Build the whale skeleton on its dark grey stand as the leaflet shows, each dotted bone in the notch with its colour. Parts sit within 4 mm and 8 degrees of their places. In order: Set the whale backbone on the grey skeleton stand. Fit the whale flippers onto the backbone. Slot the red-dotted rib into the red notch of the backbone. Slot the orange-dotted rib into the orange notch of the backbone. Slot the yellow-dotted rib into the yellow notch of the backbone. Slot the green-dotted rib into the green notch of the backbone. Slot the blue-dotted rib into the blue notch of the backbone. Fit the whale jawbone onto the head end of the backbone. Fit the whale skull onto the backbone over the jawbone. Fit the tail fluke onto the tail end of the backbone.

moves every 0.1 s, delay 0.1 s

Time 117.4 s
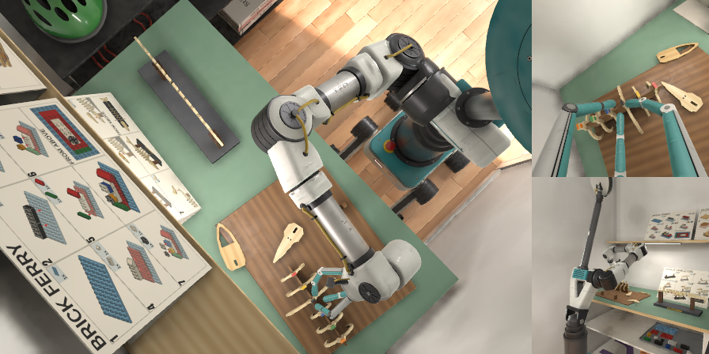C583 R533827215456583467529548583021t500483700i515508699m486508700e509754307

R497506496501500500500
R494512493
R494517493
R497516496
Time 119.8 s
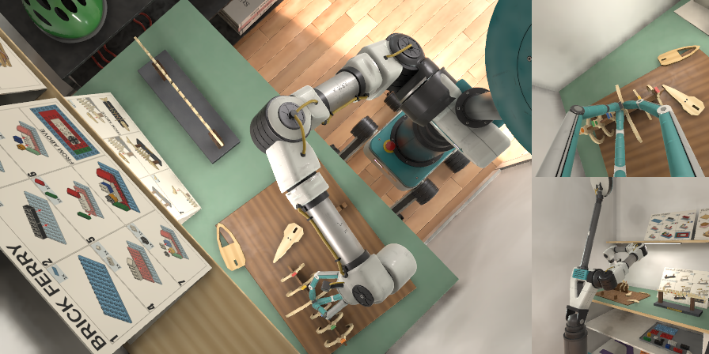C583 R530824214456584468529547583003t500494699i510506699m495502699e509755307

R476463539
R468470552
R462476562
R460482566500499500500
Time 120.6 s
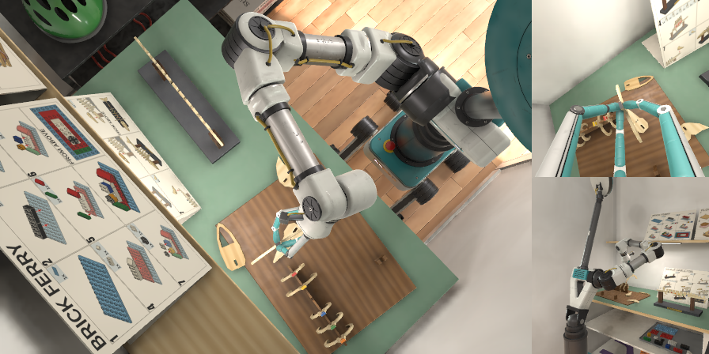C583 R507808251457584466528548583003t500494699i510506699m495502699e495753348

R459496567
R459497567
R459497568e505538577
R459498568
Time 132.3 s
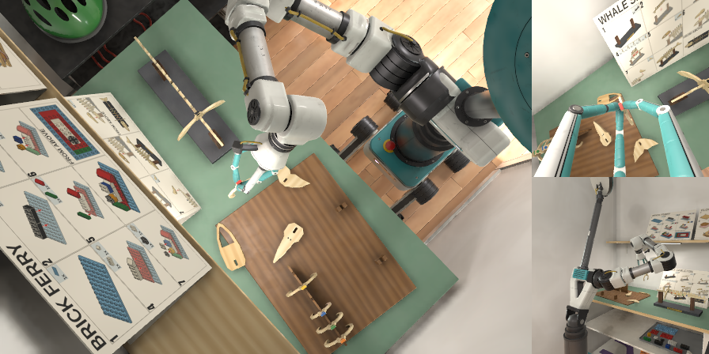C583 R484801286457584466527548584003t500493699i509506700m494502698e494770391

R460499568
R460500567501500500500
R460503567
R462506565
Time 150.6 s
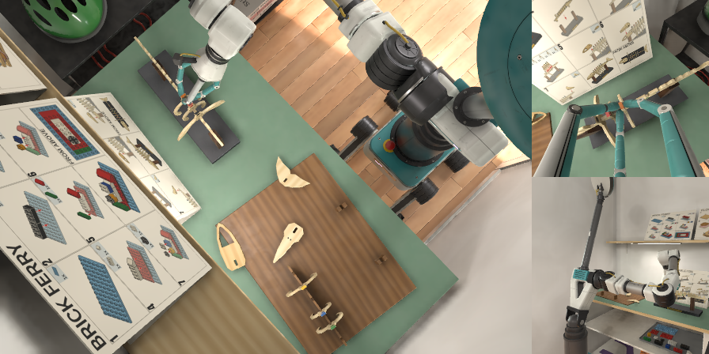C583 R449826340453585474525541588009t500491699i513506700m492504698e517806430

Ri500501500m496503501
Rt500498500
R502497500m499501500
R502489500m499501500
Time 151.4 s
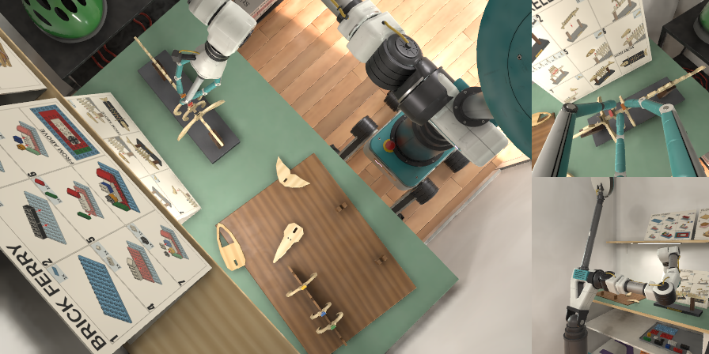C583 R450820340453585474525541588020t500484699i514508700m486508699e515804429

R524475466
R535481450499500500500e475475474
R542486440e474470468
R546490435499500499500
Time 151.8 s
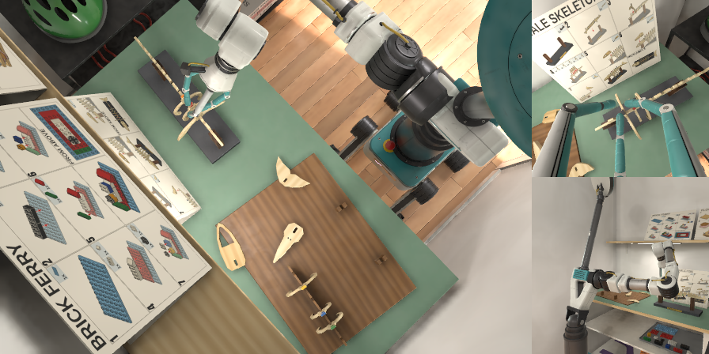C583 R458812328453584473525541588021t500483699i514508700m485508699e508798422

R547494433499500499500
R546497432498501499500
R547497432
R548497433498500499500
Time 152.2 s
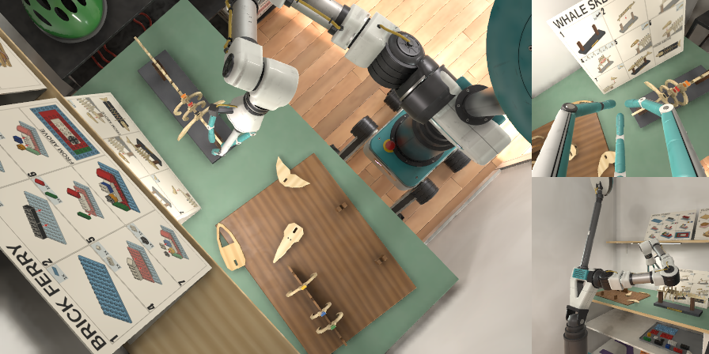C583 R473810304454584473526542587021t500483699i514508700m485508699e497787406

R548498432498500499500
R547500432498500499500
R547501433498500499500
R547502433497500499500
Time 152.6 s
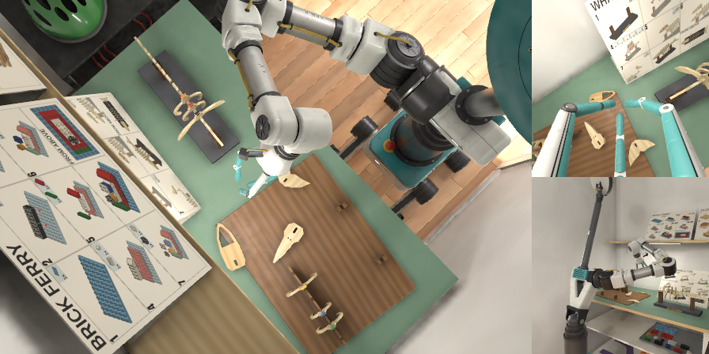C583 R489810280454584472527544586021t500483699i514508700m485508699e488777381

R547503433
R547504433497500499500
R547506433498500499500
R547508434498500499500
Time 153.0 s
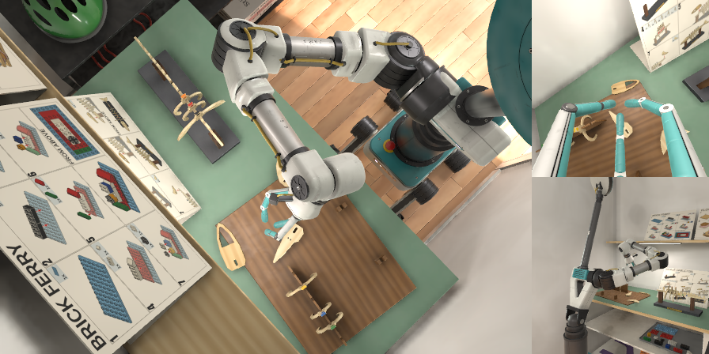C583 R504811256455584470528545585021t500483699i514508700m485508699e487770352

R546510435
R543514440498500499500
R538517447
R530522458498500500500e528465471
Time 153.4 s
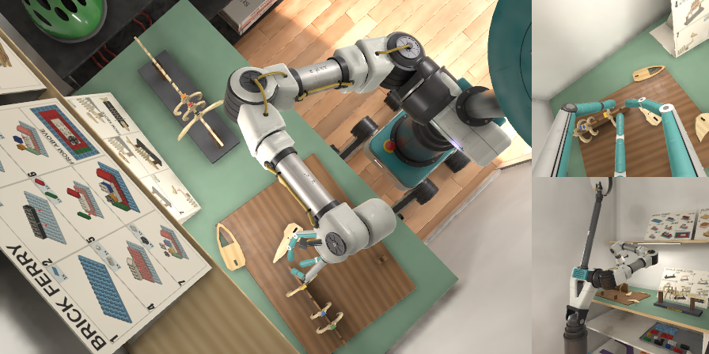C583 R519816234456584469529546584021t500483699i514508700m485508699e493767325

R522524468
R514522481
R508522491
R502516496
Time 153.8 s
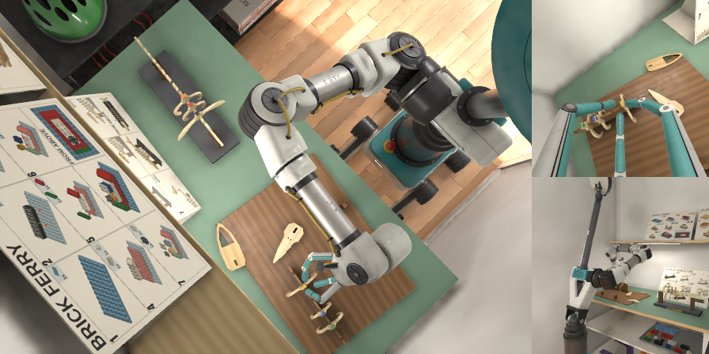C583 R527824223455584468529547583021t500483699i514508700m485508699e502759314

R502506499
hold
hold
hold
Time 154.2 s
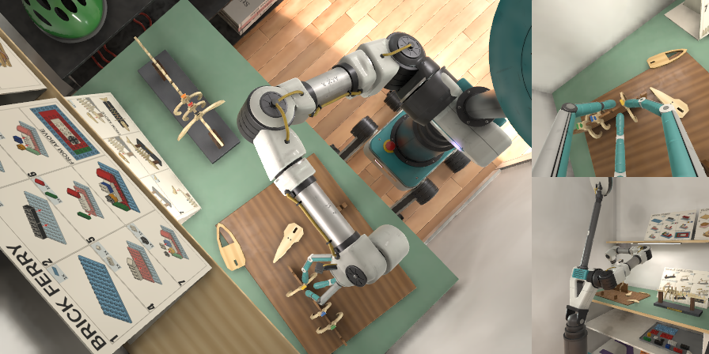C583 R527827223456584468529547583021t500483699i514508700m485508699e501761313

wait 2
R496505497
R492512494
R492516494
R497516496
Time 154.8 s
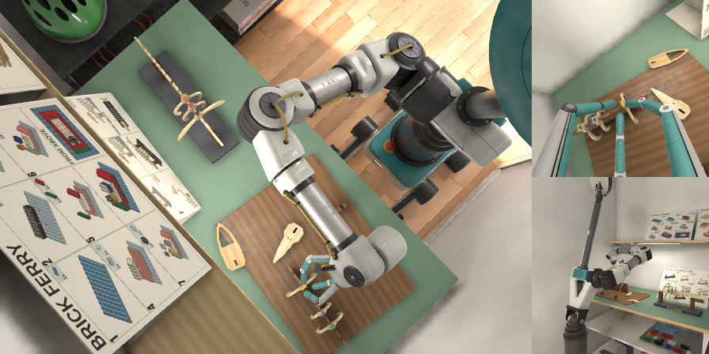C583 R525829222456584468529547583021t500483699i514508700m485508699e501762313

R501512499
R502509500t500502500i497498499m502499500
R501506500t500504500i495497499m504498500
R501504500t500504500i495497500m504498500
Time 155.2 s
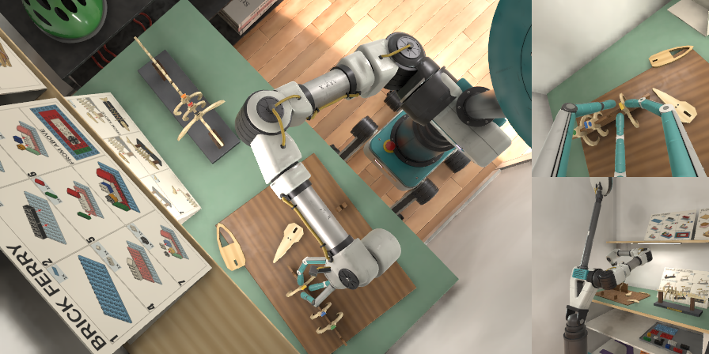C583 R524834221456584468529547583020t500484699i514508700m485508699e500765312

Rt500504500i496498500m504498500
Rt500504500i496498500m504498500
Rt500504500i500500499m504498500
Rt500501500i498499499m501500500
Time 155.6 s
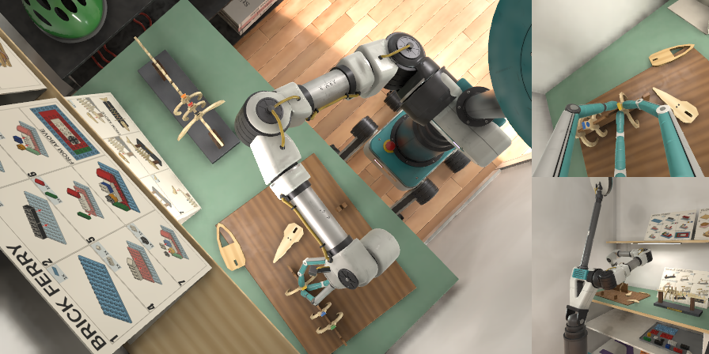C583 R524835221456584468529547583010t500489699i510505700m490505700e500765312

Rt500503499i492496497m505498498
Rt500504498i488494496m507497497
Ri490494496
Rt500505498i491494497m506499498
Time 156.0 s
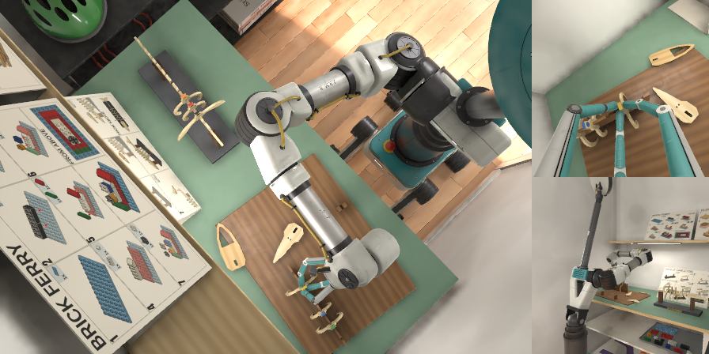C583 R524835221456584468529547583006t500491699i509505699m493503699e500765312

Rt500504499m505501499
R502497500
R502490500m505501499
R501480500
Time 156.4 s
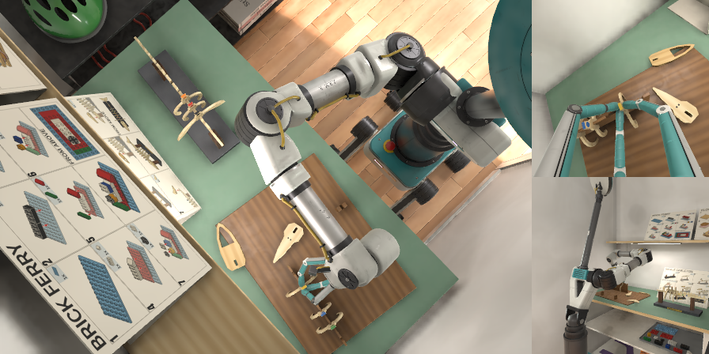C583 R524835221456584468529547583004t500492698i509505700m494503698e500765312

R501468500
R500458502i491493496m506501498
R496450508
R491445517e498479527
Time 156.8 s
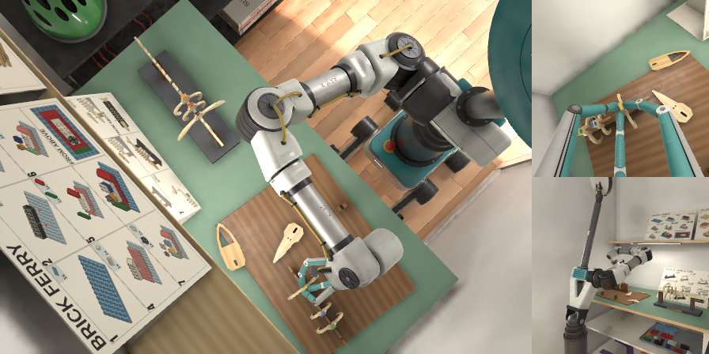C583 R524826221456584468529547583004t500492698i509505700m494503698e501762314

R482446530i490495496m505498498e492482539
R474451542e486487552
R467460552500500500500e481496561
R463468559e480503567
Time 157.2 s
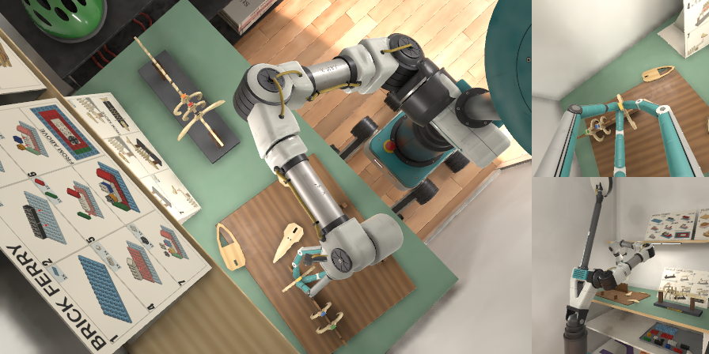C583 R519808230456584467529547583004t500492698i509506700m494502698e499755326

R461476563e481509571
R460482564501500500500
R460485565501499500500i491493497m506500499
R460487566
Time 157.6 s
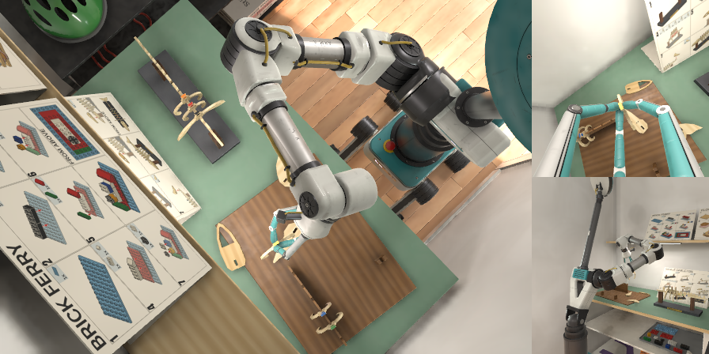C583 R505799251457584467528548583004t500492698i509506700m494502698e493756350

R459489566
R460490566e500529572
R460492566501500500500e505531571
R460493566e509533568
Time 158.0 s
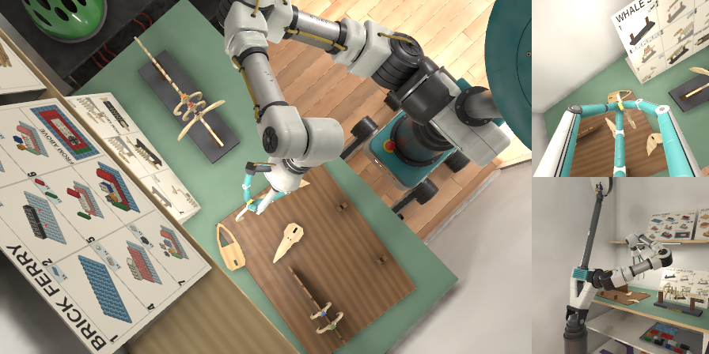C583 R490795274457584466528548584004t500492699i509505700m494502699e491765375

R459494566501499500500e512536563
R459495565e515536559
R459495566e517537554
R459496566e520535550
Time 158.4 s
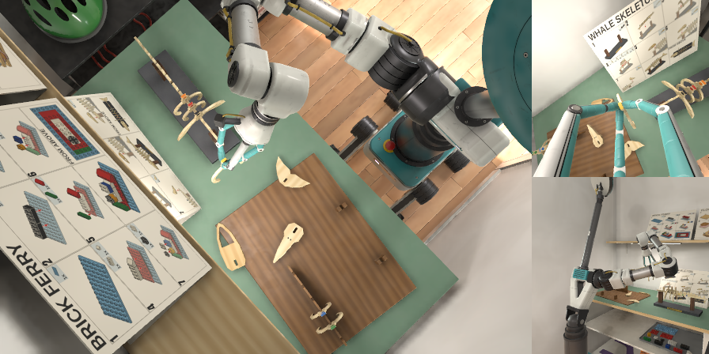C583 R476793297458584466527547584004t500492699i509505700m494502699e495776397

R459498566e522533546
R459500566500500501500
R459502566
R460505565i491493496m506501498
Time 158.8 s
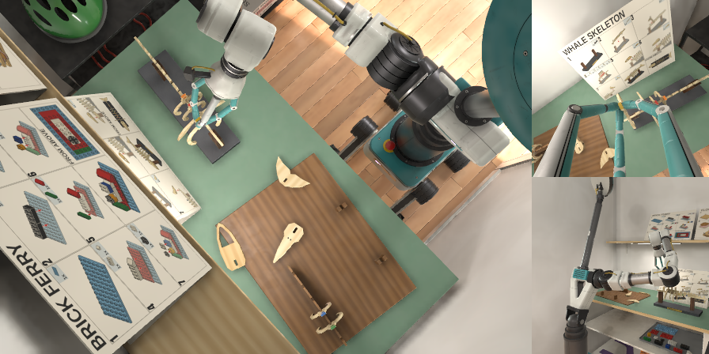C583 R461793321458584466526547584004t500492699i509505700m494502699e502787413

R464510558501500500500
R470515549
R480522533
R490528518
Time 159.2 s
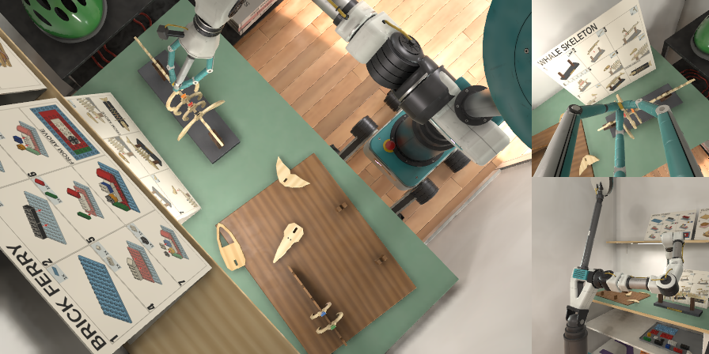C583 R448797342458584466526547584004t500492699i510505700m494502698e509797423

R497535507
R501538502500500501500
R502536501e515517514
R502529500e512514511
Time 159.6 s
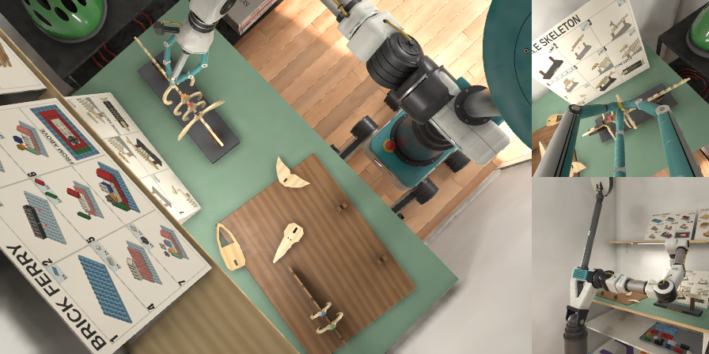C583 R445808346458584466526547584004t500492699i510505700m494502698e515802428

R501517499e507509506
Re503504504
R502500500
R502499500
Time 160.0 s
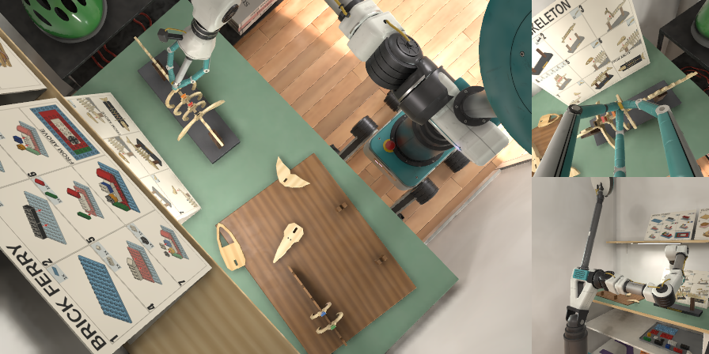C583 R445816346457584466526547584004t500492699i510505700m494502698e518806431

hold
hold
hold
R502500499502501501500
R502502498505503503500
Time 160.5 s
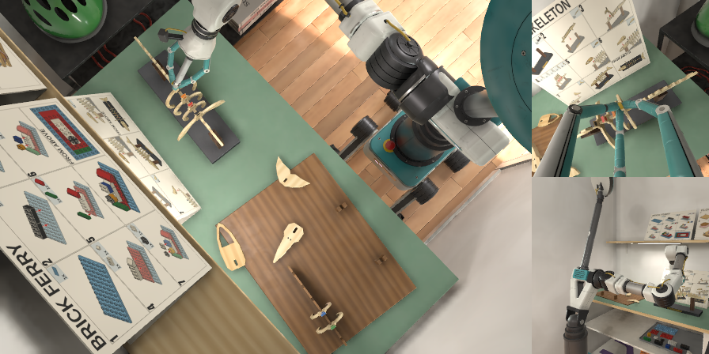C583 R445816346457584466526547584004t500492699i510505700m494502698e518806431

R503503497506504504500
R502504497506504504500
R502505498505503503500i490495496m505499498
R502508499
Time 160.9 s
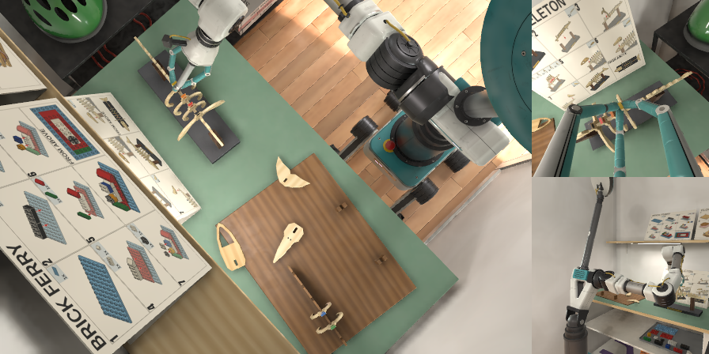C583 R445818346453584473528543586004t500492699i510505700m494502698e517805430

R502509500
R502510500
R502509500
R502509499
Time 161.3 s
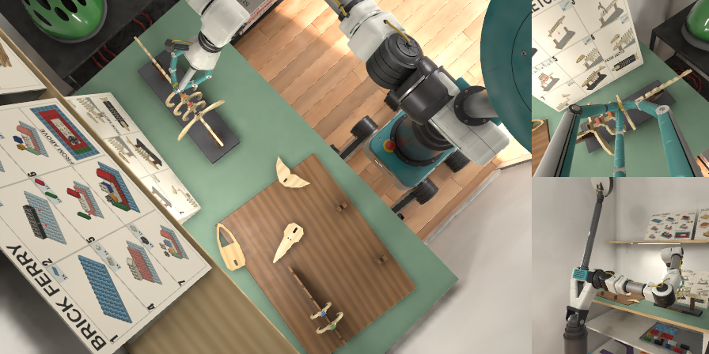C583 R445822346452584476528541587004t500492699i509505700m494502698e518805431

R501508500
R501508500
R501506500
R502505500
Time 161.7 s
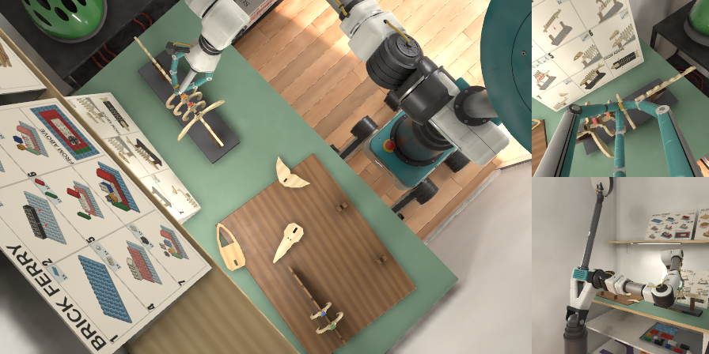C583 R445825346452584476528541587004t500492699i509505700m494502698e519806431

Ri491493496
hold
hold
Rt500503499i493497497m504501499
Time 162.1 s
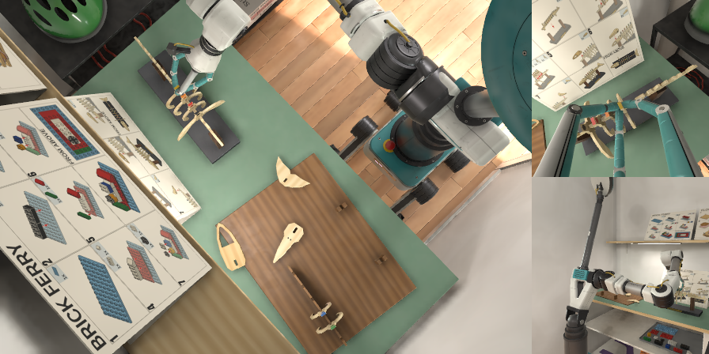C583 R445826346452584476528541587003t500492699i510504700m495501698e520807432

Rt500501500i497499499m501500500
Rt500499500i500501500m499500500
Rt500498500i501501500m499501500
Rt500498500i501501500m498501500
Rt500498500i502501500m498502500
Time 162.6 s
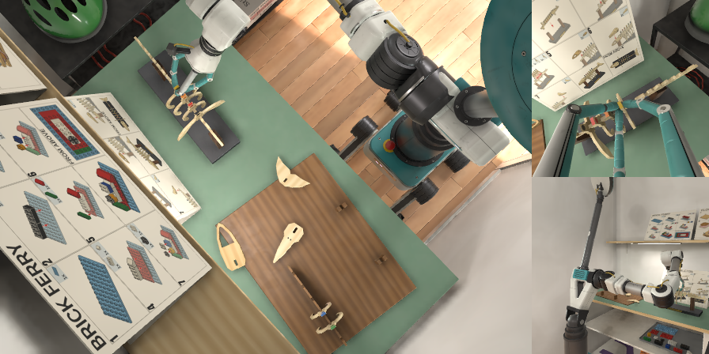C583 R445827346452584476528541587007t500490699i512505700m493501698e520807432

Rt500495500i504502500m495504500
Ri503502500m495505501
Rt500497500m495504501
Rt500498500i500501499m497503501
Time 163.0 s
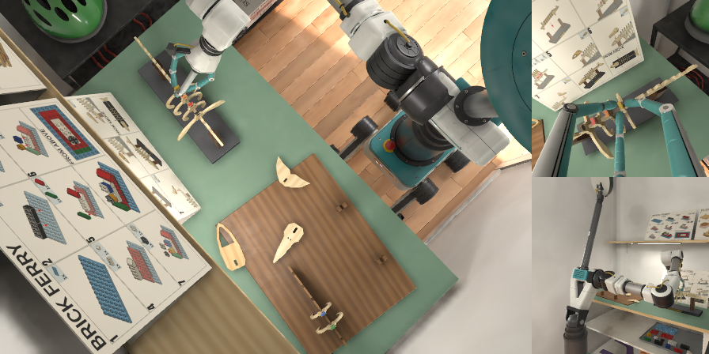C583 R445826346452584476528541587017t500485699i515507700m488506698e520807432

R501497500t500499501
R501489500i499500500
R502480499
R503472497
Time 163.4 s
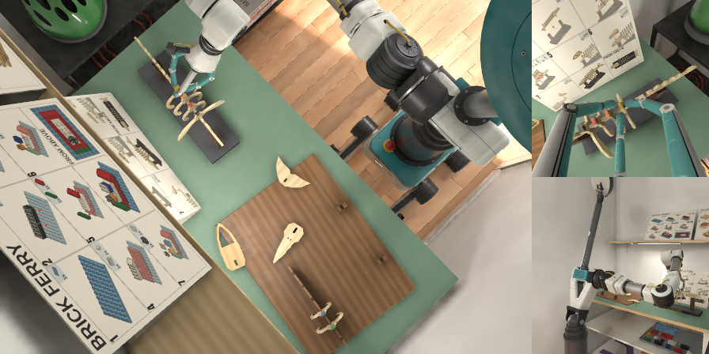C583 R445825346452584476528541587020t500484700i515508700m486508699e519806432

R506470494t500499500i500501500
R513472483
R523476469499500500500
R533481453
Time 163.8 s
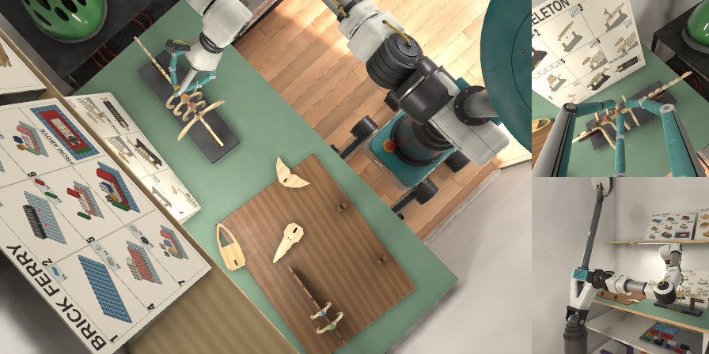C583 R447815343452584475528542587020t500483700i514509700m486508699e515803429

R541486443
R545490436e472473466
R547492434499500499500
R547494434
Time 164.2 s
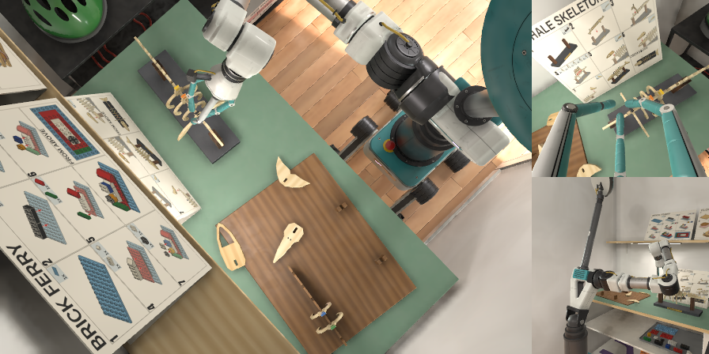C583 R460811323452584475528542586021t500483700i514509700m486508699e506795419

R547496435499499499500
R546498435499499499500
R547497435
R547498435498500499500
